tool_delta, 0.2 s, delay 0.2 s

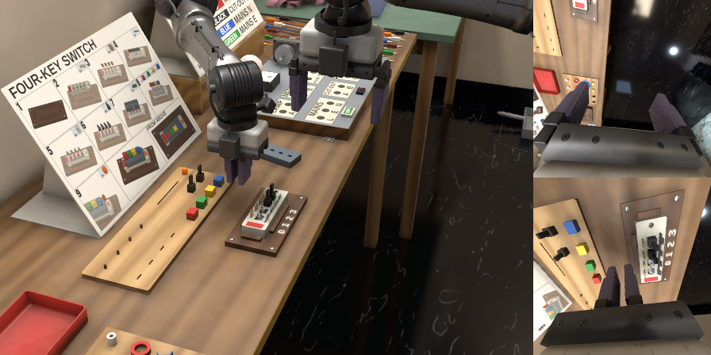R -49 638 1039, 0 100 0, 94 0 -34, 11. L 93 387 803, 0 100 0, 94 0 -34, 94. Base. Camera 1528, 0 53 85, 100 0 0

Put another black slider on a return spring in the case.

R511423501500500500503 B500500500
